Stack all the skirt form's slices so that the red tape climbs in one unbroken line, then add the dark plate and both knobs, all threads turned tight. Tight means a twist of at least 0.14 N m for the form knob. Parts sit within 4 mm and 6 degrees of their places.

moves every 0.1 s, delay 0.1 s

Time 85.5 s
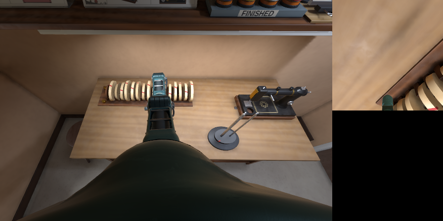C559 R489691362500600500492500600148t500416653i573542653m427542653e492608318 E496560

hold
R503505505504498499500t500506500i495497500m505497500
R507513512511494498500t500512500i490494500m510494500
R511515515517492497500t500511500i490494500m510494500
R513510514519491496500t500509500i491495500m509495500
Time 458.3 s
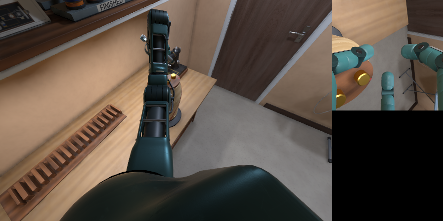C554 R499598407541578548588453501042t500471652i525515652m475515653e491585326 E464554

R502498479496528520500
R503503478495528519500
R503506478494528519500
R503510479493528519500
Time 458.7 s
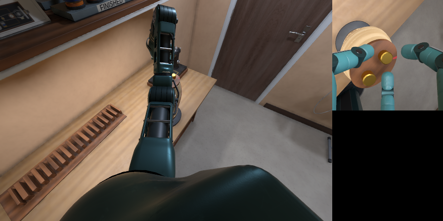C554 R500599397532591528591478466042t500471652i525515652m475515653e495585326 E464554

R504513479492528519500
R503516480492527518500
R502516481492526518500
R501513484493521515500
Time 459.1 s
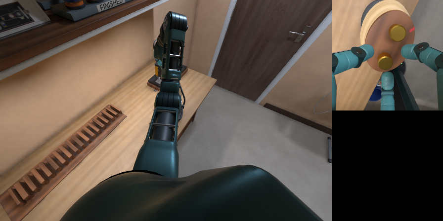C554 R500605388513599508574496433042t500471652i525515652m475515653e500590324 E464554

R500509489495515511500
R500506494497508506500
hold
hold
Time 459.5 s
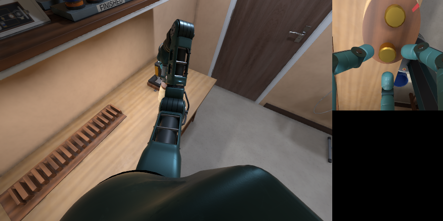C554 R500608384499600500561501420042t500471652i525515652m475515653e503595321 E464554

hold
hold
hold
R499500499
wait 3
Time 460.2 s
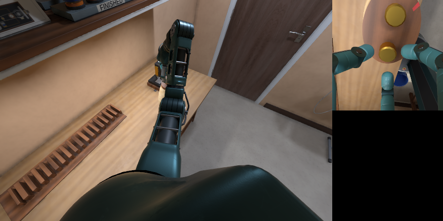C554 R500608384500600500561500421042t500471652i525515652m475515653e503595321 E464554

R499506499t500501500m501499500
R498513498t500507498i492495498m509495497
R499516499t500502500i499499500m502499500
R500514500t500505499i494497498m506496498
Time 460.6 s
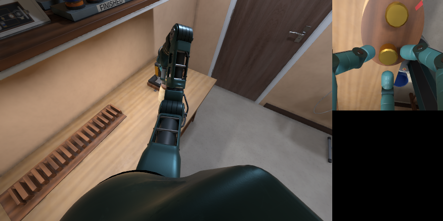C554 R500612383500600500561500421034t500474652i522513652m479512652e503597320 E464554

R500509500t500499501i501501501m498501501
Rm498501501
hold
hold
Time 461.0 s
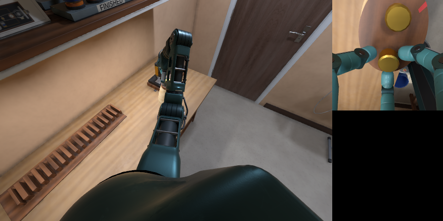C554 R500615383500600500561500421034t500474652i522513652m478512652e503600319 E464554

R510500501
R517500503
R510499506500501500500
R495499509
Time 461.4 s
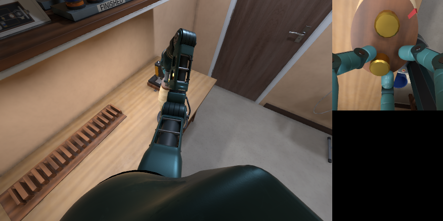C554 R504615384500600500561500420035t500474652i522513652m478513653e505599319 E464554

R481500512
R474500512
R480500502m505497498
R493501489
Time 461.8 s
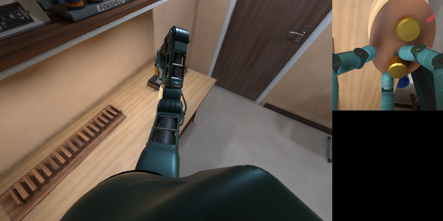C554 R497615388500600500560500420037t500474652i522513652m476514653e502596321 E464554

R502501476
R505501468
R506500475
R509499492i495497498
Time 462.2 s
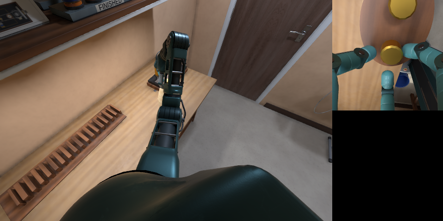C554 R497615378500600501560501420037t500474652i525514653m478513652e500603317 E464554

R517500510i499499499
R524501520
R522501519
R511501513i500500501
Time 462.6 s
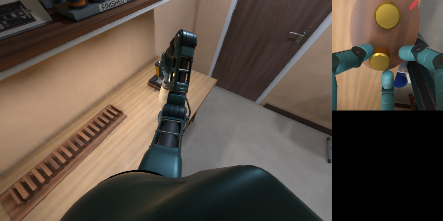C554 R505615383500600500560500420037t500471653i522513652m478513652e507600318 E464554

R490499510
R472498510
R469499509m501500500
R477501505m505497499
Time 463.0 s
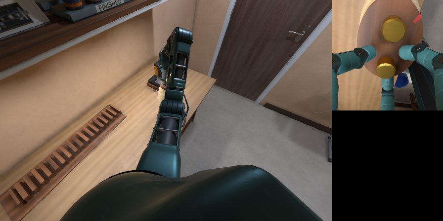C553 R499615387500600500560500420039t500474653i523513653m474515653e502597322 E464554

R493502490
R503501475m501500500
R507500469
R505499473i495497498
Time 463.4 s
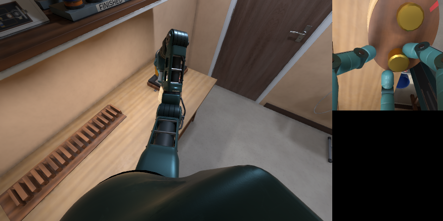C554 R497615381500600500560500420039t500474653i527516654m478513652e500600318 E464554

R509499492i495497498
R517501511i499499499
R522502520
R524501519
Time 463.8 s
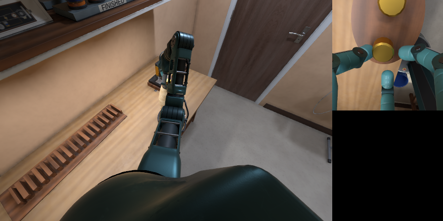C554 R502615381500600500561500421037t500471653i522513652m478513652e505602318 E464554

R511500514t500504499
R490499509
R473499509
R467499510
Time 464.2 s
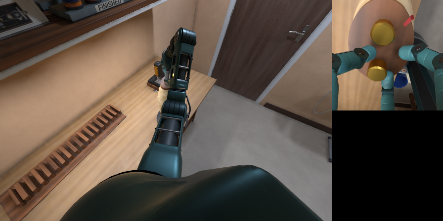C554 R502615386500600499560500420037t500474652i522513652m475515653e504598320 E464554

R478500504t500499500
R494502491
R503501476
R506500467i499499500
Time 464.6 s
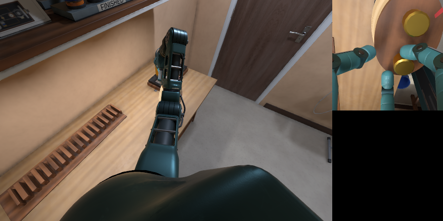C554 R497615385500600501560500420038t500473653i525515653m477513653e501598319 E464554

R506500474
R508499492i495497499
R516501510i498499500
R524502520
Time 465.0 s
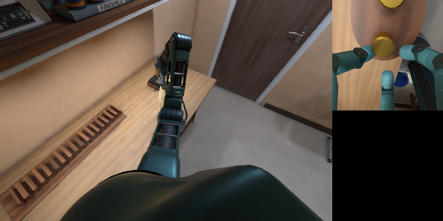C553 R500615379500600501560501420037t500473653i523513652m477513653e503604318 E464554

R522501520t500502500i501500500
R510500513t500505499
R490499510
R473499510t500501500
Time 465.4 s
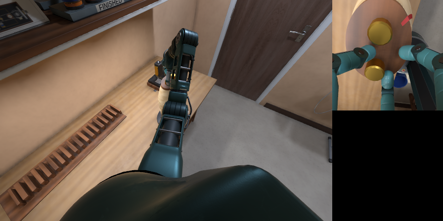C554 R504615385499600500560500420036t500474653i523513652m477513653e505598319 E464554

R469499509
R478501505t500499500m505497498
R493502490
R503501475m501500500
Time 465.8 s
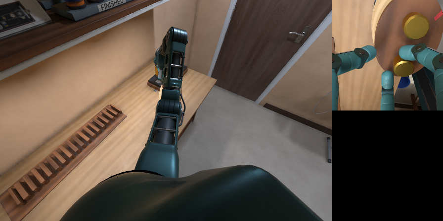C554 R496615387500600500560500420036t500474653i523513652m477513652e502597321 E464554

R507500469
R505500473i494497499
R509499492i495497499
R517500511i498499500
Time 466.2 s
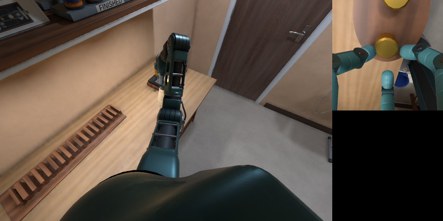C554 R498615378500600501560501420037t500473653i523513653m477513653e501604318 E464554

R522501520
R524501519t500502499i501500500
R509501514t500505499
R490499509
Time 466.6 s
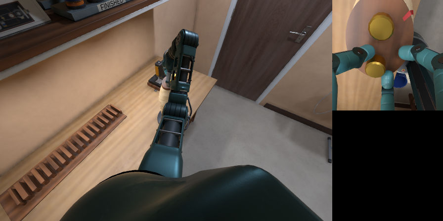C554 R506616383500600499560500420036t500473653i522513653m477513653e506599318 E464554

R477498505t500501500
R474499503t500499500
R487501498t500499500
R503502491m502499499
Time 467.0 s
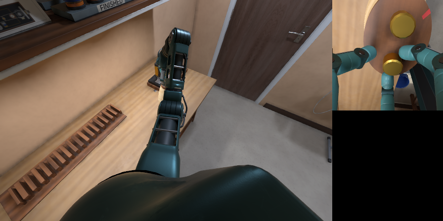C554 R498615386500600500560500420037t500474652i523513652m476514653e503598321 E464554

R509501491
R505499495
hold
hold
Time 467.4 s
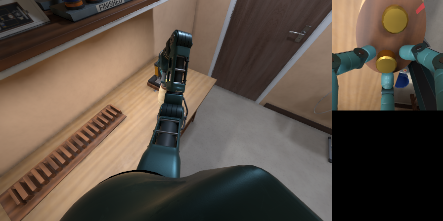C554 R500615383500600500560500420036t500474652i523513652m477513652e502600319 E464554

hold
hold
hold
R501500500
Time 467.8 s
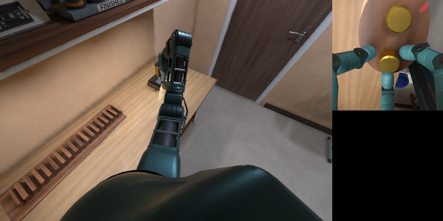C554 R500616383500600500560500420036t500474652i523513652m477513652e503600319 E464554

hold
hold
R509499501
R517499503
